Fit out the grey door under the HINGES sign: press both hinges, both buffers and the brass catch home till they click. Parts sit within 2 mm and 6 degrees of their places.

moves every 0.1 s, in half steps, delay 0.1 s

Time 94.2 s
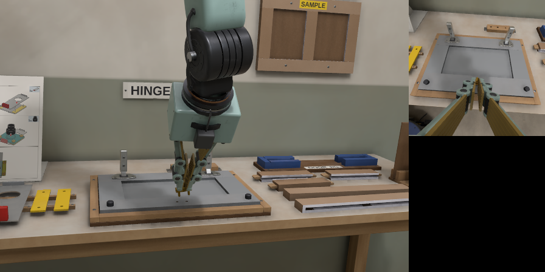C512 R497574467485582555597501525006e486390405

R500516500502496498500
hold
R500502500
R500502500498500498500
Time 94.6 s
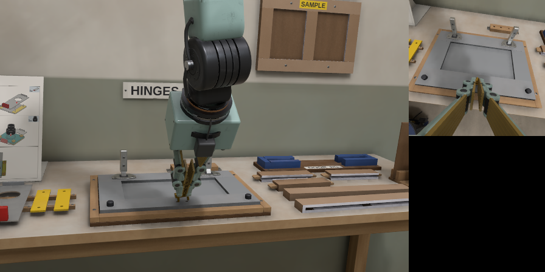C512 R497576467484582556596500527006e487392405

hold
hold
R500488500
R500478500501500504500
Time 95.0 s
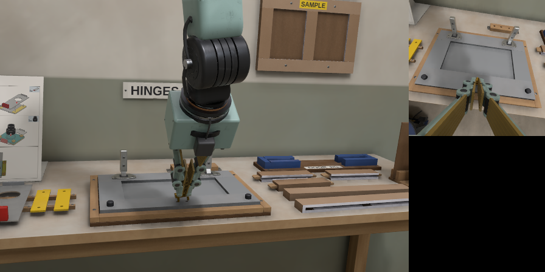C512 R497575467485582555596500527006e486391405

R504478501504500516500
R508494499508498527500
R506512497507496525500
R501520496506498513500
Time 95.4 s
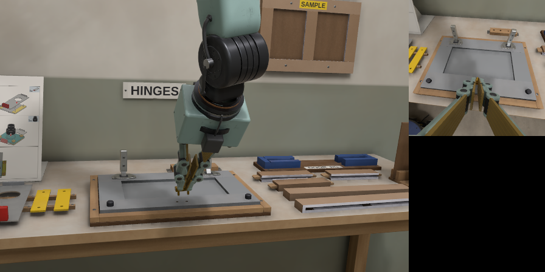C512 R498574467472577557595513529006e491394402

R500516500
R500506500
hold
hold
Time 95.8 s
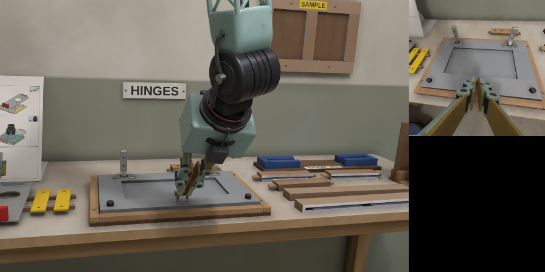C512 R498575467473577558595513528006e493397402

hold
R500504500500498502500
R502506500
R502510500500498502500
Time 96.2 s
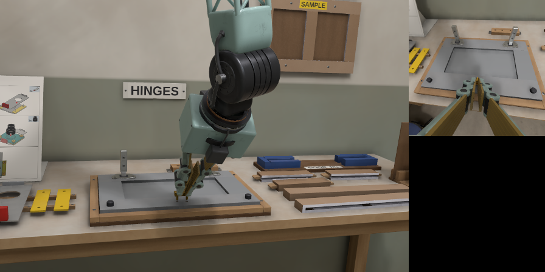C512 R498576467471577558595514529006e494398402

R500510500
R500510500
R500510500
R498512500
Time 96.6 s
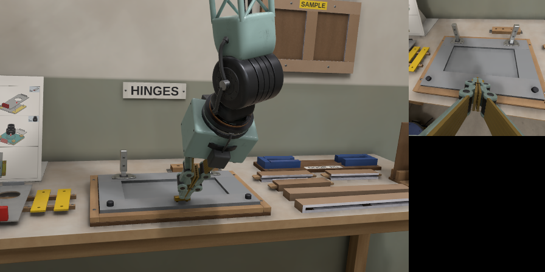C512 R498578467471576558595514529000e495400402

R500500500
hold
hold
hold
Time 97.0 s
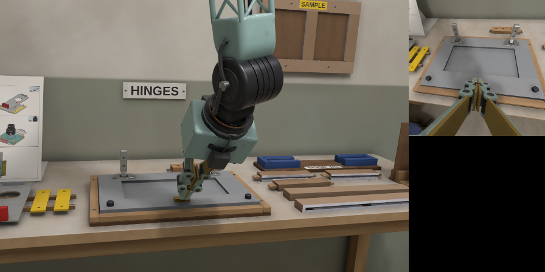C512 R498578467471576558595514529000e495399402

hold
hold
R498496502
R498492502
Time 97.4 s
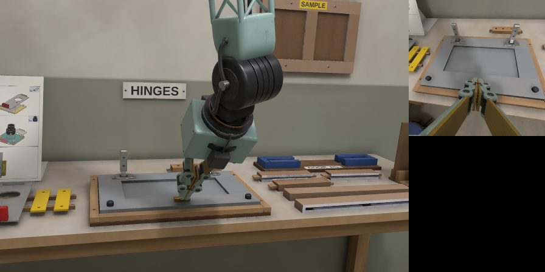C512 R498577467471576558595514529000e495399402

R500490502
R500492502500500502500
R500496500
R500498500
